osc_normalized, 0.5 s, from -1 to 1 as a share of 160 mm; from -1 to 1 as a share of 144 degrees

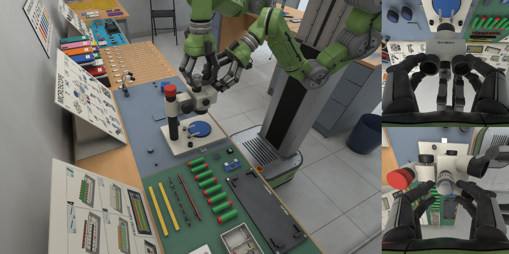R 621 112 269, 1 6 -100, -100 -6 -1, 43, tips 19 -30 147, 18 29 147, -18 29 147, -18 -29 147. L 555 95 246, 76 -1 -65, 2 100 0, 75, tips 19 46 146, 18 -45 146, -18 -44 146, -18 45 146. Base. Camera 892 616 614, -31 -65 -70, -90 43 0

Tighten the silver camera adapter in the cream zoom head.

[-0.087, -0.070, 0.001, 0.000, 0.000, 0.416, 0.33, 0.000, 0.000, 0.000, 0.000, 0.000, 0.000, 0.000, 0.000, 0.000, 0.000, 0.000, 0.000, 0.000, 0.000, 0.000, 0.000, 0.000, 0.000, 0.05, 0.000, 0.000, 0.000, 0.000, 0.000, 0.000, 0.000, 0.000, 0.000, 0.000, 0.000, 0.000, 0.000, 0.000, 0.000]
